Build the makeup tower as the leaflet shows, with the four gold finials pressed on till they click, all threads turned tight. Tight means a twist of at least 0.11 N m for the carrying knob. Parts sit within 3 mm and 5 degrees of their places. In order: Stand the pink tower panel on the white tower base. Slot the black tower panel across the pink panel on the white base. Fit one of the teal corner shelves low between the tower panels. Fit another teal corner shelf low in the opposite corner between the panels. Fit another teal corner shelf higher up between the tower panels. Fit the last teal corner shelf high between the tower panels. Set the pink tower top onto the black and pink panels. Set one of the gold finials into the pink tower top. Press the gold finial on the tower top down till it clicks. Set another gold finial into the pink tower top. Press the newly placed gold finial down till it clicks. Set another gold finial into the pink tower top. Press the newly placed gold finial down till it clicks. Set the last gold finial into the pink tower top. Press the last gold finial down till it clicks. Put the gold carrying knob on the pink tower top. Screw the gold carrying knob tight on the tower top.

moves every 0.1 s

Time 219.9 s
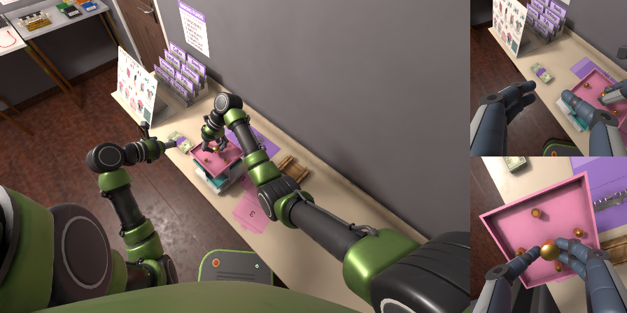C560 R483680368501600501588498548021t500481645i512519646m488518646e534634297 L437652357499571571600500501039t500529646i512472647m488472647e450655248

R501502498
R501504498
R501505498
R501504498
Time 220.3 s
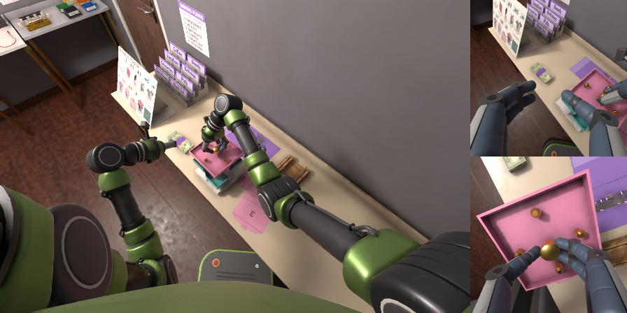C560 R483682367501600501588498548021t500481645i512519646m488518646e534634297 L437652357499571571600500501039t500529646i512472647m488472647e450655248

hold
R501499499
hold
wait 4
R501500499499519501500i500488496m500490497
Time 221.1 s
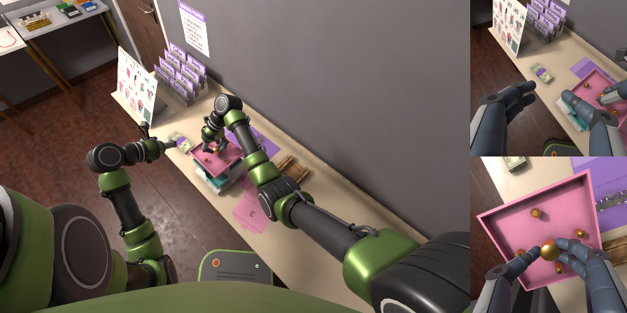C560 R483682368501600501588498548021t500481645i512519646m488519646e534634297 L437652357499571571600500501039t500529646i512472647m488472647e450655248

R501500499499537502500t500514495i500487496m500489497
R501500499499552502500
R501500498500557501500
R501500498500559501500
